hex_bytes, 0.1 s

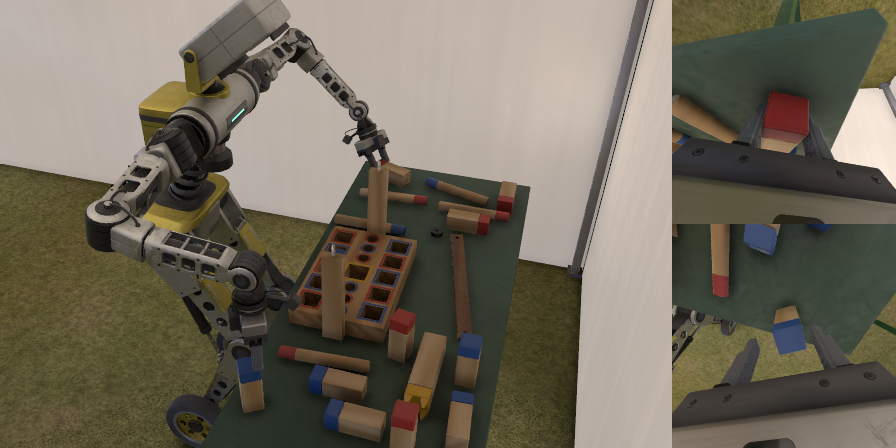R -165 1012 1004, 0 100 0, 23 0 -97, 69. L 152 1142 1949, 38 86 -33, 65 0 76, 45. Base. Camera 1162, 0 57 82, 100 0 0

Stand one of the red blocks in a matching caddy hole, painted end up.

7B581B8398007FF7E25F47A47B678F81B7FB875B4D800800800
